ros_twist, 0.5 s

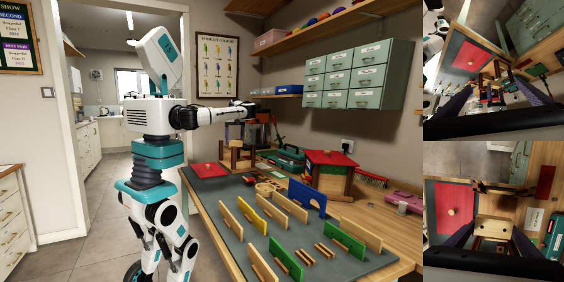R 543 -180 974, -1 -1 -100, 82 -57 -1, 100. L 478 137 1095, 17 -71 -68, 97 23 0, 128. Base. Camera -558 -839 1240, 77 60 -20, 62 -79 0

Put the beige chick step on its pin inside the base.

right_twist: {linear: {x: 0.075, y: 0.077, z: -0.174}, angular: {x: 0.00, y: 0.00, z: 0.07}}
right_gripper: {position: 0.090}
left_twist: {linear: {x: 0.000, y: 0.000, z: 0.000}, angular: {x: 0.00, y: 0.00, z: 0.00}}
left_gripper: {position: 0.128}
cmd_vel: {linear: {x: 0.000, y: 0.000}, angular: {z: 0.000}}
